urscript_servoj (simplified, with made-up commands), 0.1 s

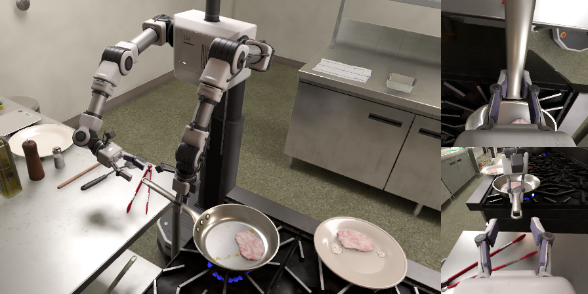R joints 90 -15 48 84 -73 45, 640 113 151, -13 95 -28, 99 13 -1, 59. L joints 112 9 81 5 -30 84, 623 302 89, 2 -10 -99, -99 -13 -1, 24. Torso joints 840. Camera 1325 843 917, -72 -42 -55, -55 83 8
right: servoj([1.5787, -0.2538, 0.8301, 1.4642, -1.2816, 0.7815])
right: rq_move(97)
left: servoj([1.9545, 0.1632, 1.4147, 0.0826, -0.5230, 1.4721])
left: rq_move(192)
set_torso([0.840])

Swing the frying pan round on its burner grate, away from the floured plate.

right: servoj([1.5796, -0.2538, 0.8322, 1.4648, -1.2816, 0.7800])
left: servoj([1.9564, 0.1635, 1.4147, 0.0811, -0.5285, 1.4837])
left: rq_move(255)
